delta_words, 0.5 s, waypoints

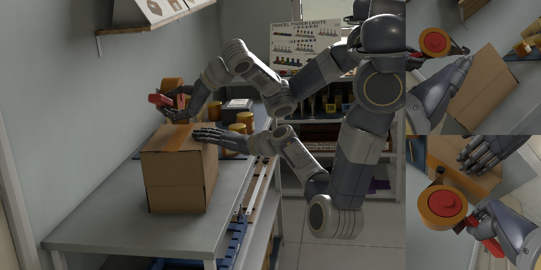R -136 341 1265, -96 0 30, -1 100 -3, 16, tips 17 34 124, 21 68 126, 4 62 126, -12 57 119, -29 58 109. L -9 547 1328, -54 77 35, 63 64 -44, 30, tips 55 -104 75, 27 -145 94, 4 -153 102, -18 -145 97, -40 -123 84. Base. Camera 668, -4 33 94, 99 11 0

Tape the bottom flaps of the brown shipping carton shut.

R left 1 up 3 near 2 tipaway 1 close 15t497534483i499469487m500491496r500498499l501500500 L down 8 away 1 tipright 2 close 1t500501501i500502503m500500500r500500500l502510510 B500500500
